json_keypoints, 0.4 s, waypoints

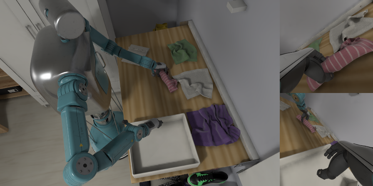R 340 -318 936, 1 10 -99, 91 42 5, 50, tips 15 14 124, 21 79 125, 4 80 125. L 505 131 805, 4 -2 -100, -92 -39 -3, 27, tips 15 -26 124, 21 -67 125, 4 -70 125. Base. Camera 305 -713 1915, 1 55 -84, 98 -18 -11
{"right": {"points": [338.9, -330.0, 1055.8, 308.2, -332.6, 934.6, 371.9, -303.1, 938.2], "thumb": [15.0, 14.1, 123.8], "index": [21.0, 79.2, 125.1], "middle": [3.7, 79.7, 125.1]}, "left": {"points": [500.1, 134.2, 925.4, 483.0, 122.1, 804.9, 526.5, 140.7, 806.1], "thumb": [15.4, -26.3, 123.9], "index": [20.5, -67.5, 124.9], "middle": [4.4, -69.8, 124.8]}, "base": [0.0, 0.0, 0.000]}

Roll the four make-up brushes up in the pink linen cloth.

{"right": {"points": [338.4, -330.0, 1056.4, 307.6, -332.7, 935.2, 371.7, -303.0, 938.9], "thumb": [15.2, 13.9, 123.8], "index": [21.0, 79.8, 125.1], "middle": [3.8, 79.8, 125.1]}, "left": {"points": [492.4, 131.2, 938.3, 489.6, 126.1, 817.5, 516.9, 137.3, 820.1], "thumb": [16.0, -31.2, 122.7], "index": [20.8, -64.4, 124.7], "middle": [4.4, -67.5, 124.1]}, "base": [0.1, 0.1, 0.000]}
